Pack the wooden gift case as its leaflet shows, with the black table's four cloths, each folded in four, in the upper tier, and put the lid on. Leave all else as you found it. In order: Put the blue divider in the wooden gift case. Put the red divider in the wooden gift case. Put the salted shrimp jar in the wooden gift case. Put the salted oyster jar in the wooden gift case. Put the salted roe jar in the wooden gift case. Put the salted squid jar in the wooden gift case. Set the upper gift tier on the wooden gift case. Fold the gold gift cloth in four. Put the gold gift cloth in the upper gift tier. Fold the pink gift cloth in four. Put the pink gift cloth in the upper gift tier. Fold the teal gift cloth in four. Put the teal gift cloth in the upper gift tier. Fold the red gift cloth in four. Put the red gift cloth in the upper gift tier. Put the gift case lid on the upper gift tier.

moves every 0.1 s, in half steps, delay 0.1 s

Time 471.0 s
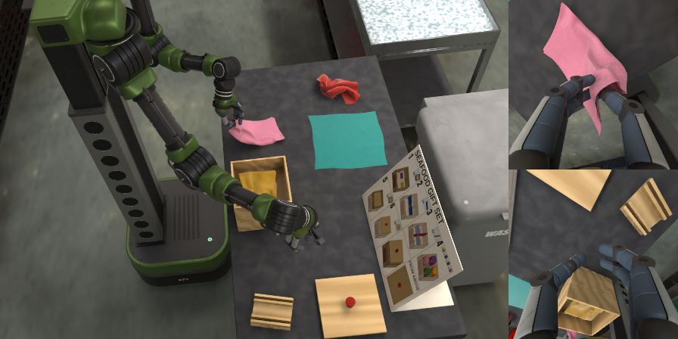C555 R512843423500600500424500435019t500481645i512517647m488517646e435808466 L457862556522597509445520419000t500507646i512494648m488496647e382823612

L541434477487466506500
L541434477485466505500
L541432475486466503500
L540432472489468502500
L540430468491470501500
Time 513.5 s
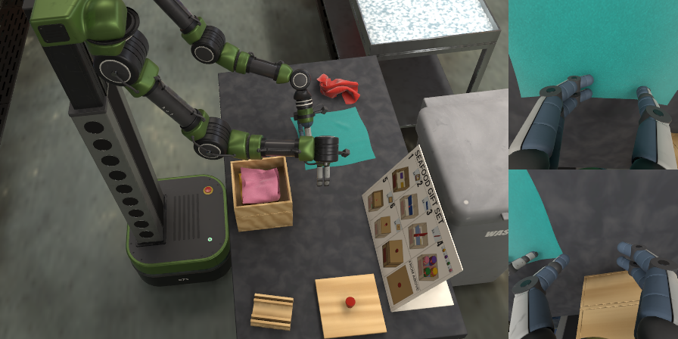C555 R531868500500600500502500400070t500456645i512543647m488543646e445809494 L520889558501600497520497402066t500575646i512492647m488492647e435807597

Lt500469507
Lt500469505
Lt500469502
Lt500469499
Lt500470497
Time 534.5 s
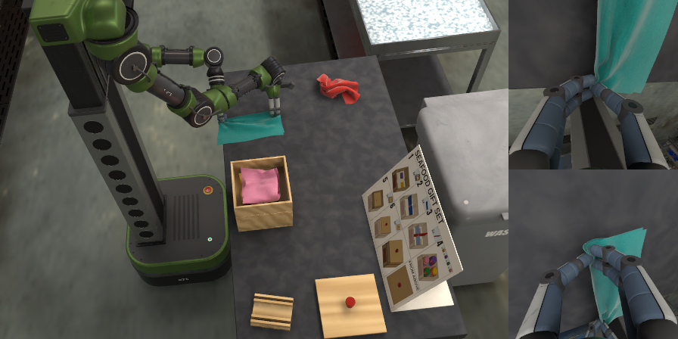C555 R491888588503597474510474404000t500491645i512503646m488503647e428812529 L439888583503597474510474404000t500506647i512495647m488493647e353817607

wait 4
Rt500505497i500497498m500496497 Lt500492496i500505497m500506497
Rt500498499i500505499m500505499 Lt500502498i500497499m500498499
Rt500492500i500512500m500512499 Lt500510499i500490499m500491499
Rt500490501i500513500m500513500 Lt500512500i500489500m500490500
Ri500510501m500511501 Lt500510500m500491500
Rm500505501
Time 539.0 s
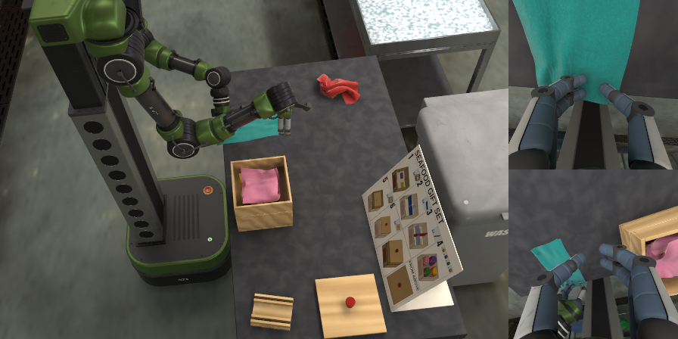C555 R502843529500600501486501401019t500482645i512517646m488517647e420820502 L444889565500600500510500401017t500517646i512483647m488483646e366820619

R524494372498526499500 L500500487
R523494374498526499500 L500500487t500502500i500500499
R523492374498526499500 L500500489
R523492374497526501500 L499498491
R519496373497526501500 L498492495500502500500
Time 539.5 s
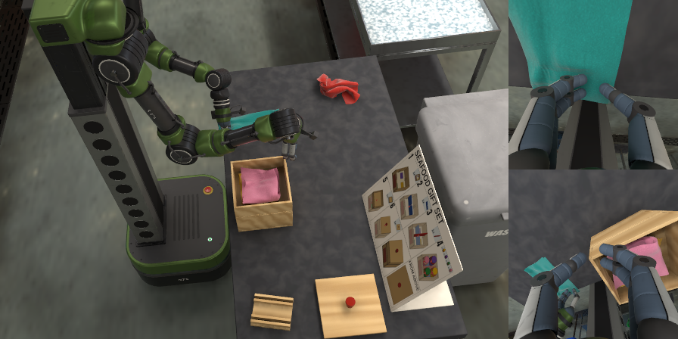C555 R507841502500600501468501405019t500482645i512517646m488517647e422819496 L444889563500600500510500401018t500518645i512483646m488483646e367820619

R515498373497526501500 L497486497500504500500
R508500373498524499500 L496480499
R507502372498524499500 L496476500501506498500t500496499i500502500m500503499
R505502372498524499500 L496480500t500501500i500499500m500499500
R505504372498526499500 L497484501500504500500t500497499i500501500m500502499
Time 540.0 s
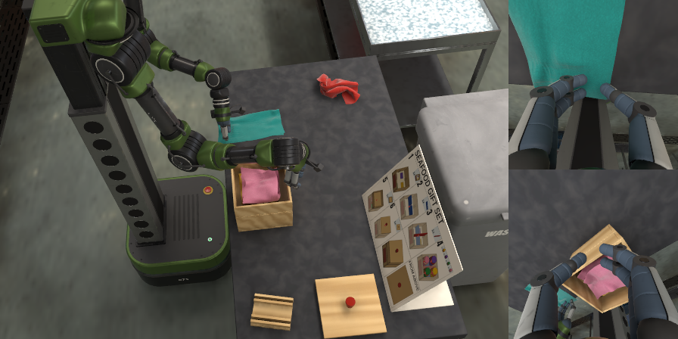C555 R510841474500600501451501413019t500482645i512517646m488517647e426817488 L444886562500600500508500400018t500518645i512483646m488483646e367820620

R504504374498524499500 Lt500501501i500499501m500499501
R504504374500524500500
R504502374500524500500 L497498501
R504502374498526499500
R503502377498524499500
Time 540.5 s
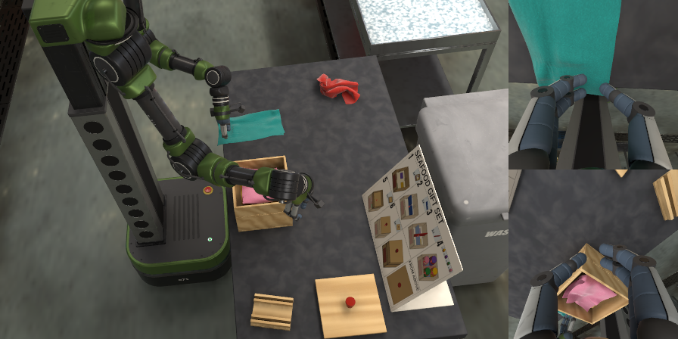C555 R510842449500600501437501422019t500482645i512517646m488517647e431813477 L444884562500600500507500400018t500518646i512483647m488483647e367820620

R503502388498522499500
R501500411498516499500
R501500439498512499500
R498500470
R498498489498504499500
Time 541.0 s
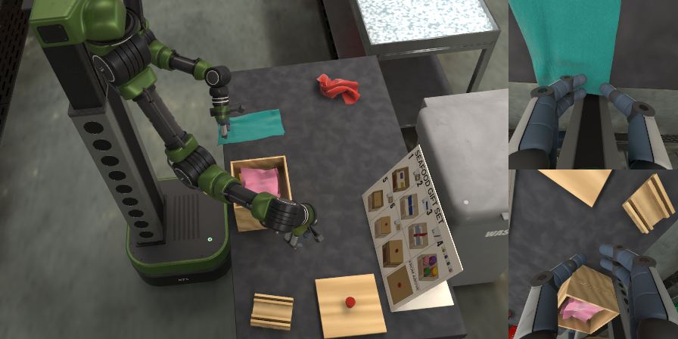C555 R511843425500600501426501433019t500482645i512517646m488517647e434808467 L444884562500600500507500400018t500518646i512482647m488483647e367820620

hold
hold
hold
hold
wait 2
R498496506
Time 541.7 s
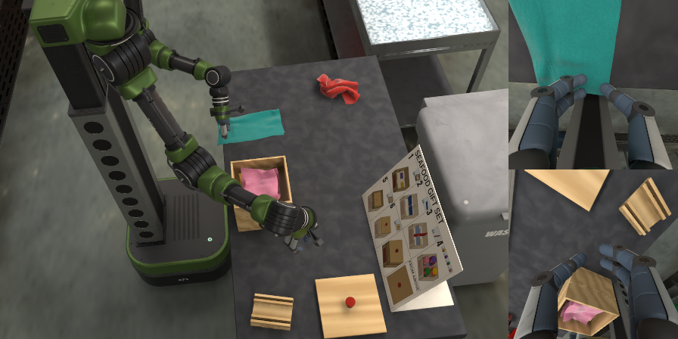C555 R511844422500600500424500435019t500482645i512517646m488517647e434808466 L444884562500600500507500400018t500518646i512482647m488483647e367820620

hold
hold
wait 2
L497498501503504499500t500508500i500493500m500492500
R497498501 L495496502504508500500t500516500i500484500m500484500
L490492505509516499500t500519500i500481500m500480500
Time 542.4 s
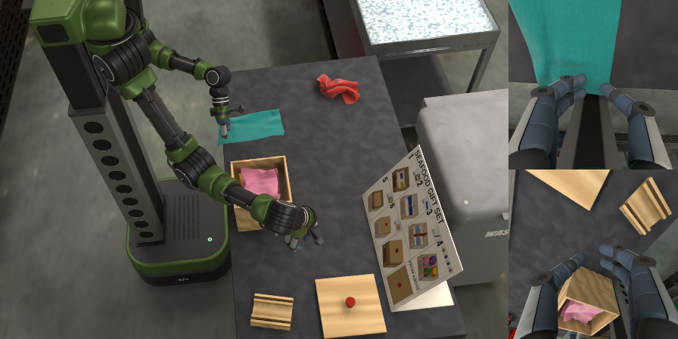C555 R511843423500600500424500435019t500482645i512517646m488517647e434808466 L444884562500600500507500400019t500519646i512482647m488483647e367820620

L483490505513524500500
L481488506515530499500
L478486507517534500500
L478486507518534498500
L478486509520536497500
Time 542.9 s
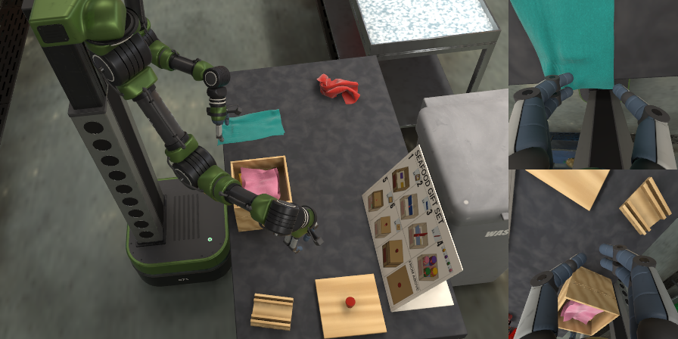C555 R511843423500600500424500435019t500482645i512517646m488517647e434808466 L441882563502600510489510401058t500538646i512463647m488462647e369821620

L478486507518536496500
L476486506518536496500
L476488506519534494500
L478490509517534494500
L478494507518534492500
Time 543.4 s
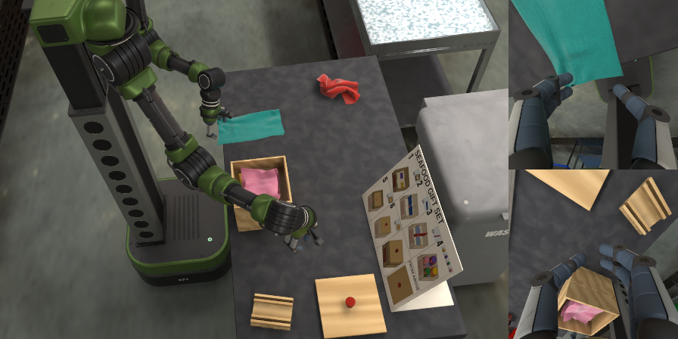C555 R511843423500600500424500435019t500482645i512517646m488517647e434808466 L437879564509597522464524410059t500539646i512463647m488462647e370821622

L478498507515536493500
L479504505516536491500
L479508505514536490500
L480512503514536490500
L480512503512536490500
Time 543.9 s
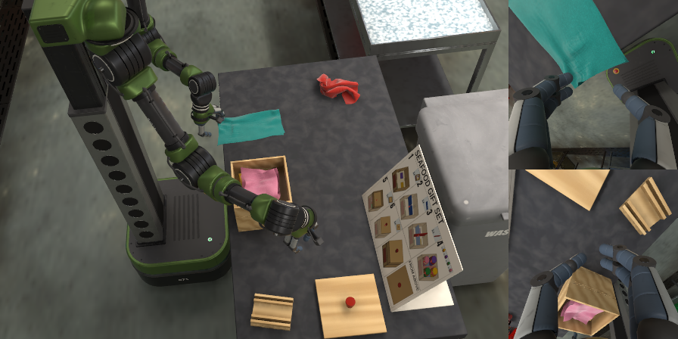C555 R511843423500600500424500435019t500482645i512517646m488517647e434808466 L434879566521593529446536424059t500539646i512463647m488462647e371820625

L482512504513536488500
L482512504513536488500
L481512506511536487500
L480512503509536486500
L479512505510536484500
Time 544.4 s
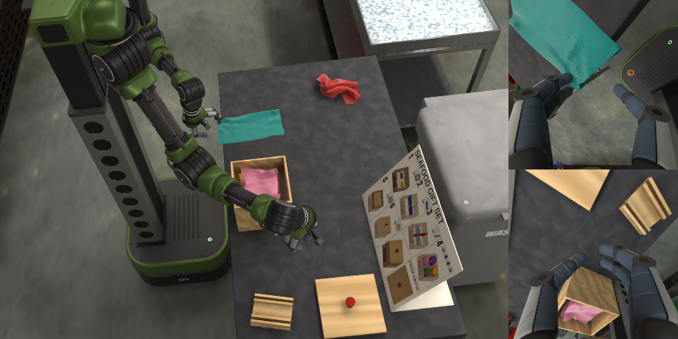C555 R511843423500600500424500435019t500482645i512517646m488517647e434808466 L430882566539587530431549447059t500539646i512463647m488462647e372819630

L481512506510536484500
L481512506508536484500
L483514506507536486500
L485522505506536483500
L492530505506534483500
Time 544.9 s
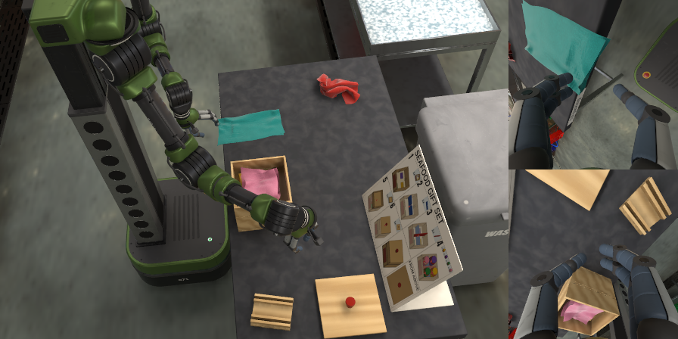C555 R511843423500600500424500435019t500482645i512517646m488517647e434808466 L427884567554581524426559467059t500539646i512463647m488462647e373818638

L500540506504534484500
L505544504503532486500
L507540505502526488500
L505530504502518490500
L501518503
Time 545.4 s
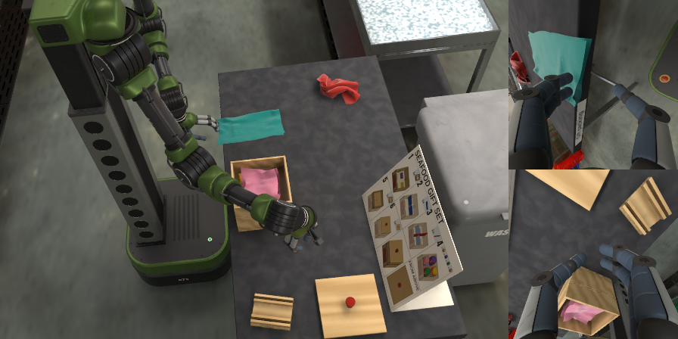C555 R511843423500600500424500435019t500482645i512517646m488517647e434808466 L427892567568572510429569490059t500539646i512463647m488462647e374816642

L499508502
hold
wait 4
L499498504
hold
hold
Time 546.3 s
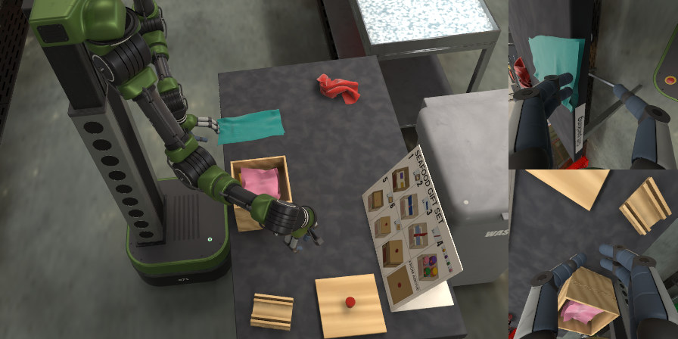C555 R511843423500600500424500435019t500482645i512517646m488517647e434808466 L428894568571571508430571492059t500539646i512463647m488462647e375816643

L497500501
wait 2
Lt500494500i500493500m500493500
Lt500497502
Lt500497502i500493500m500493500
Lt500497502i500493500m500493500
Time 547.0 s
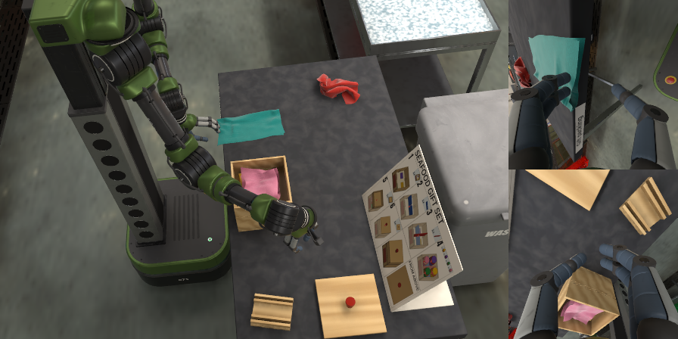C555 R511843423500600500424500435019t500482645i512517646m488517647e434808466 L428894568570571508430571492059t500536646i512460647m488459647e375816643

Lt500494501i500493500m500493500
Lt500493500i500493500m500493500
Lt500493499i500493499m500493499
Lt500493499i500493499m500493499
Lt500493499i500494499m500494499
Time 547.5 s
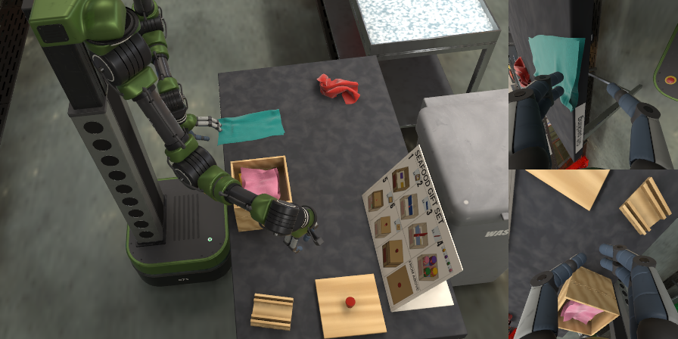C555 R511843423500600500424500435019t500482645i512517646m488517647e434808466 L428894568570571508430571492063t500529648i512449647m488449647e375816643

Lt500494500i500496500m500496500
Lt500494500i500497500m500497500
Lt500494499i500498500m500498500
Lt500494499i500498500m500498500
Lt500494499i500498500m500498500
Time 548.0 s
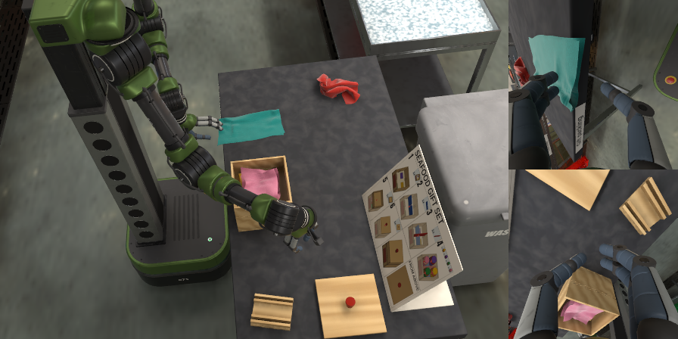C555 R511843423500600500424500435019t500482645i512517646m488517647e434808466 L428894568570571508430571492060t500519647i512442646m488441646e375816643

L504502501t500494499i500498500m500498500
L510504502t500494499i500498500m500498500
L518508502i500498500m500498500
L524508505500502500500i500498500m500498500
L530506505i500498500m500498500
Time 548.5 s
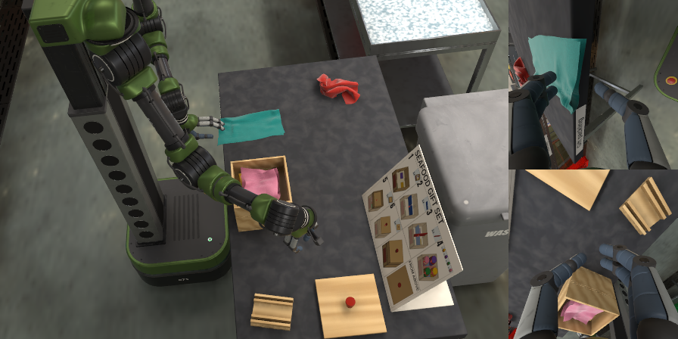C555 R511843423500600500424500435019t500482645i512517646m488517647e434808466 L429895568570571508430571492054t500511646i512440647m488439647e374816642

L532502505i500498500m500498500
L530496505i500498500m500498500
L524490505i500498500m500498500
L516482504i500498500m500498500
L509476503i500498500
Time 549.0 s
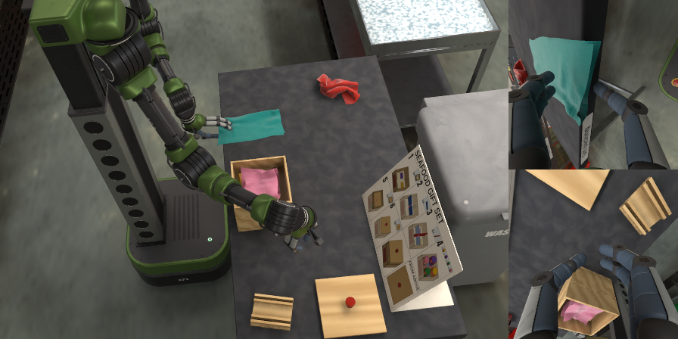C555 R511843423500600500424500435019t500482645i512517646m488517647e434808466 L436895568570571507430571493056t500509645i512437647m488436647e370817638

L506472502499500502500i500498500
L504474501
L504476501499500504500
L504482501500500506500
L504486501500500506500
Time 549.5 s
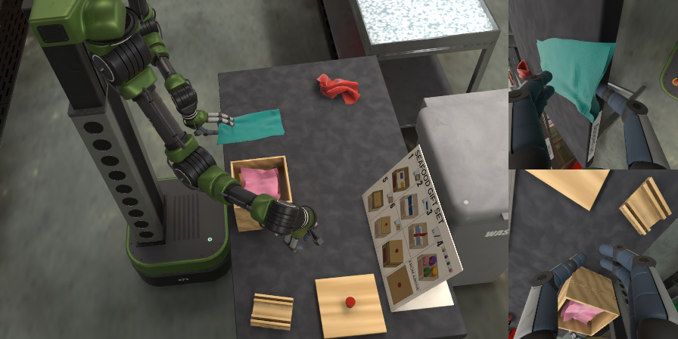C555 R511843423500600500424500435019t500482645i512517646m488517647e434808466 L438890569569572507429570493058t500509645i512434647m488434647e369817638

L502490501500500506500
L501494503
hold
hold
hold
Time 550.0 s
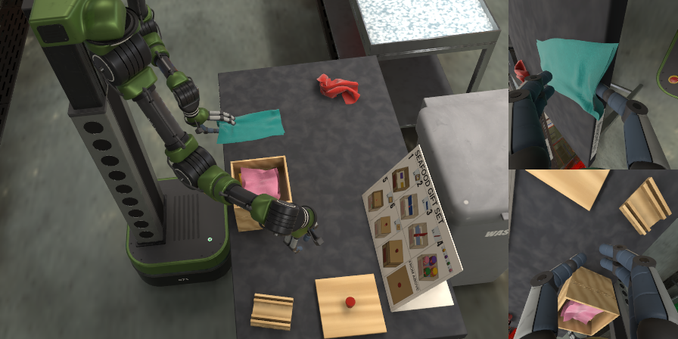C555 R511843423500600500424500435019t500482645i512517646m488517647e434808466 L438888569566574507426567493058t500509645i512434647m488434647e368817637

L501498503499498504500
L506496502497498508500
L511494504497498514500
L516494504498500518500
L518496504498500523500
L518498504498500523500
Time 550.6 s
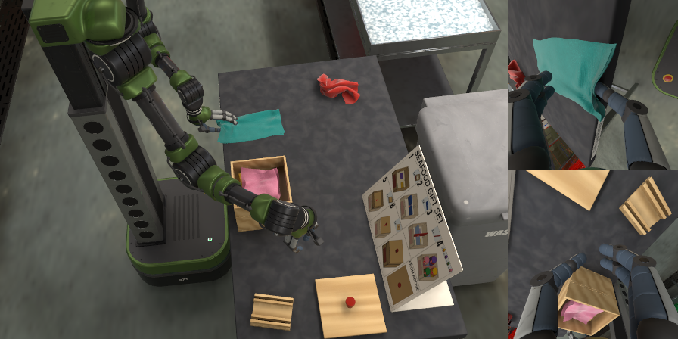C555 R511843423500600500424500435019t500482645i512517646m488517647e434808466 L440888569562578506423563491058t500509645i512434647m488434647e367818633

L516498504498500523500
L513498505496500522500
L512498502498500518500
L509498503497498514500
L506498502499500508500
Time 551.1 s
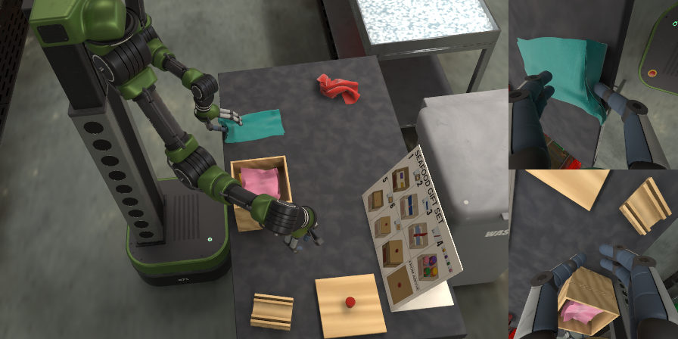C555 R511843423500600500424500435019t500482645i512517646m488517647e434808466 L443888569547588505412547491058t500509645i512434647m488434647e368820625

hold
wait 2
Li500503500m500503500
Li500507502m500507502
Li500507502m500507502
Li500507501m500507501
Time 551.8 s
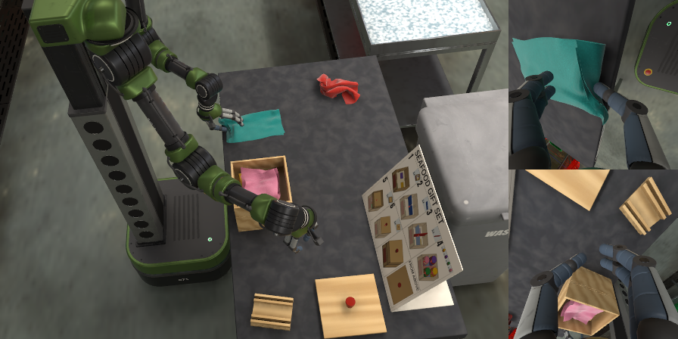C555 R511843423500600500424500435019t500482645i512517646m488517647e434808466 L444888569544590504411544491055t500509645i512437647m488437647e369820623

Li500507501m500507501
Li500507501m500507501
Li500507501m500507501
Li500507501m500507501
Li500507501m500507501
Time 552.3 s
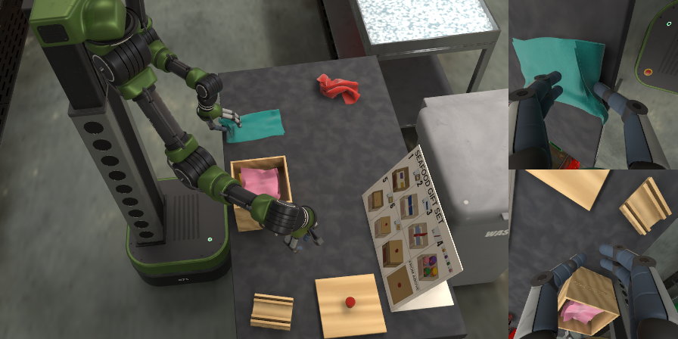C555 R511843423500600500424500435019t500482645i512517646m488517647e434808466 L444888569544590504411544491046t500509645i512446649m488446649e369820623

Li500507500m500507500
Li500507500m500507500
Li500507500m500507500
Li500507500m500507500
Lt500496500i500494497m500495497
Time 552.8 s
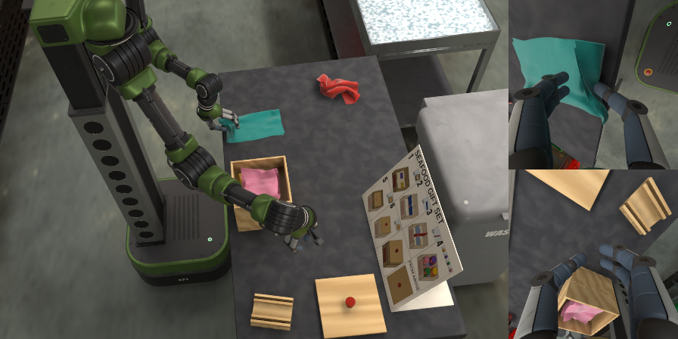C555 R511843423500600500424500435019t500482645i512517646m488517647e434808466 L444888569544590504411544490036t500509645i512456649m488456649e369820623

Lt500495500i500500497m500500497
Lt500495500i500504498m500504498
Lt500495500i500504499m500504499
Lt500496500i500505500m500505500
Li500505500m500505500
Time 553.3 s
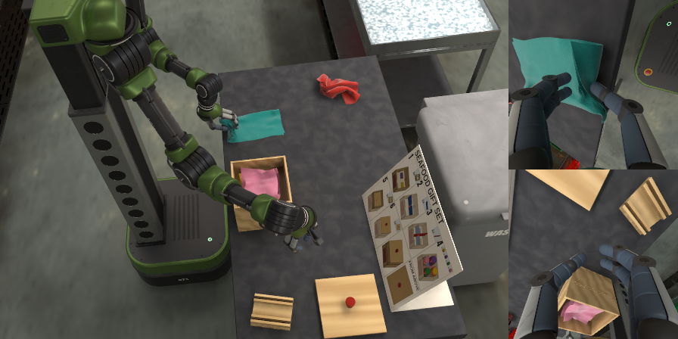C555 R511843423500600500424500435019t500482645i512517646m488517647e434808466 L444888569544590504411544491025t500504646i512461647m488461647e369820623

Li500505500m500505500
Li500505500m500505500
Li500505500m500505500
Li500505500m500505500
Li500505500m500505500
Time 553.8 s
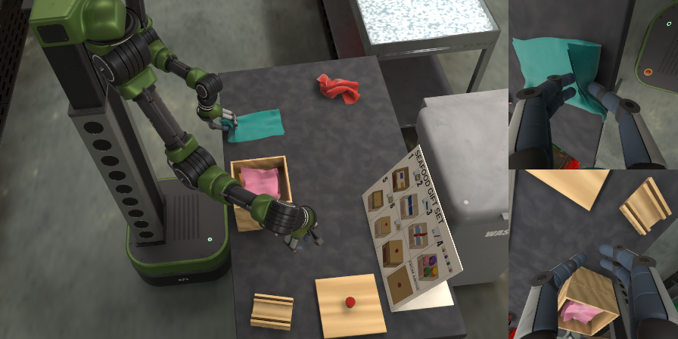C555 R511843423500600500424500435019t500482645i512517646m488517647e434808466 L444888569544590504411544491017t500501646i512467647m488467647e369820623

Li500506500m500505500
Li500506500m500506500
Li500506500m500506500
Li500506500m500506500
Li500506500m500506500
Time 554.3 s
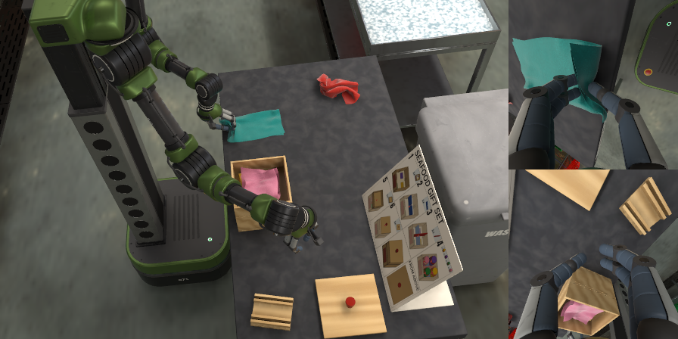C555 R511843423500600500424500435019t500482645i512517646m488517647e434808466 L444888569544590504411544490009t500501646i512475647m488475647e369820623

Li500506500m500506500
Li500506500m500506500
Li500506500m500506500
Li500506500m500506500
Li500506500m500506500
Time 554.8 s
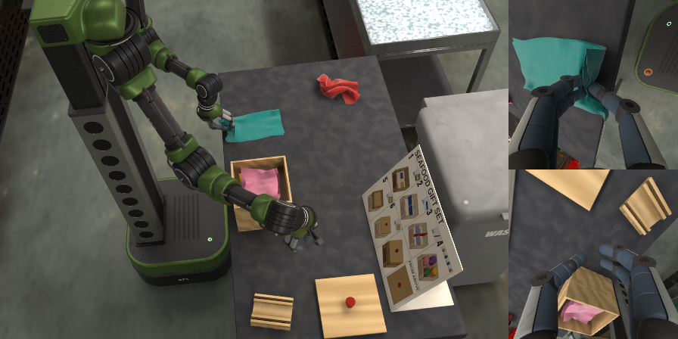C555 R511843423500600500424500435019t500482645i512517646m488517647e434808466 L444888569544590504411544490001t500501646i512483647m488483647e369820623

Li500507500m500506500
Li500507499m500507499
Li500508499m500507499
Li500508499m500507499
Li500508499m500507499
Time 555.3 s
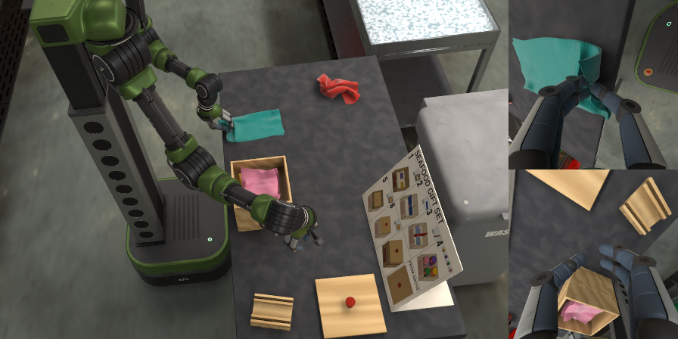C555 R511843423500600500424500435019t500482645i512517646m488517647e434808466 L444888569544590504411544491000t500504647i512490648m488490648e369820623

Li500509499m500508499
Lm500509498
Lt500493497i500507497m500506497
Lt500488495i500510495m500509496
Lt500484492i500513493m500511494
Lm500512495
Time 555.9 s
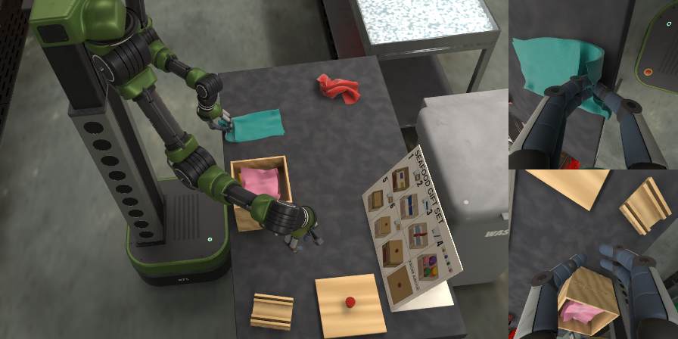C555 R511843423500600500424500435019t500482645i512517646m488517647e434808466 L444888569544590504411544490000t500506647i512493649m488493648e369820623

hold
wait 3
L499496502499496502500
L500494500497490501500
L503486499494482504500
L505480498493474506500
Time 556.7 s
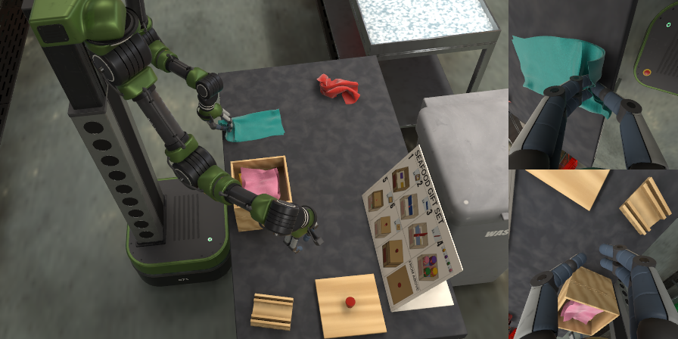C555 R511843423500600500424500435019t500482645i512517646m488517647e434808466 L444887569543590505411544488000t500505647i512493648m488493648e369820623

L508474496491468507500
L510472497491464507500
L510470497490464505500
L510470497490464505500
L510470497490464505500
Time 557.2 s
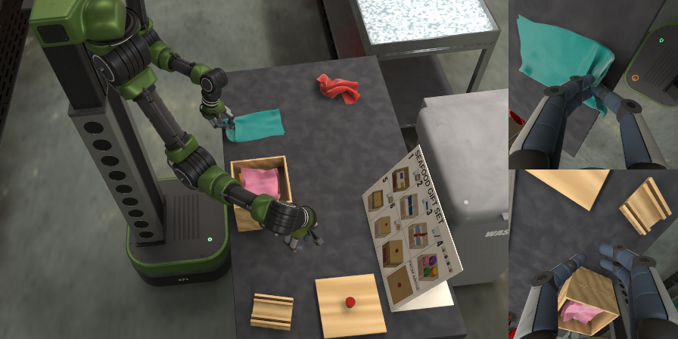C555 R511843423500600500424500435019t500482645i512517646m488517647e434808466 L446882568537593509415537464000t500505647i512493648m488494648e371821621

L510470497490464505500
L510468497488462504500
L512466496488462504500
L517460494488464504500m500511495
L524454492489464507500
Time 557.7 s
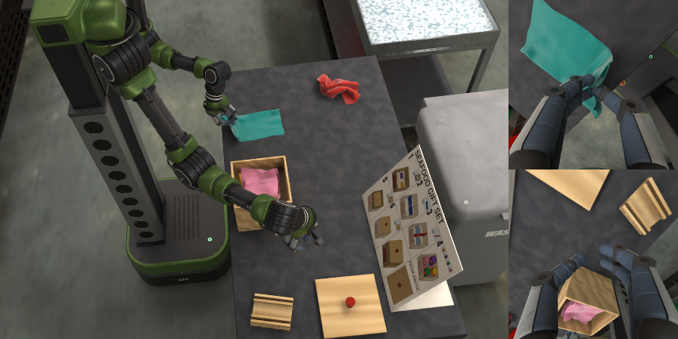C555 R511843423500600500424500435019t500482645i512517646m488517647e434808466 L449875567531595511427530439000t500505647i512493648m488494648e371821619

L529446490489466507500
L536440488489466507500
L539436487487466506500
L540434485486466508500
L540434485487464506500
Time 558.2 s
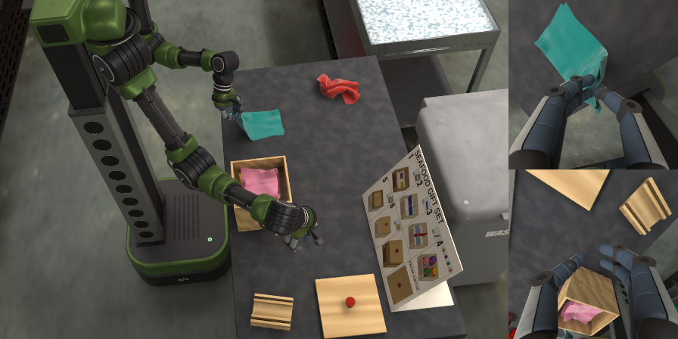C555 R511843423500600500424500435019t500482645i512517646m488517647e434808466 L456863564523597509444521420000t500505647i512493648m488494648e377822614

L540436485487466506500
L540436485488466504500
L539434482486466503500
L538432478489468502500
L538432471489470502500
